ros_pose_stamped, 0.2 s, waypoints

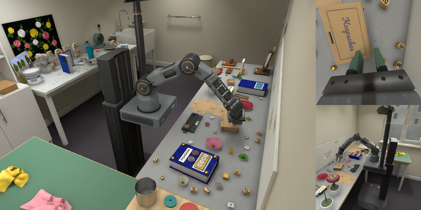R 609 119 885, 12 52 -85, 96 17 24, 31. Base. Camera 653 -1017 1677, -39 76 -53, 90 43 -5
pose: {position: {x: 0.6085, y: 0.1189, z: 0.8853}, orientation: {x: -0.595, y: -0.755, z: -0.248, w: 0.117}}
gripper: {position: 0.0309}
base: {forward: 0.0000, left: 0.0000, turn_left: 0.000}

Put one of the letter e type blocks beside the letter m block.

pose: {position: {x: 0.6522, y: 0.1319, z: 0.8860}, orientation: {x: -0.691, y: -0.631, z: -0.319, w: 0.148}}
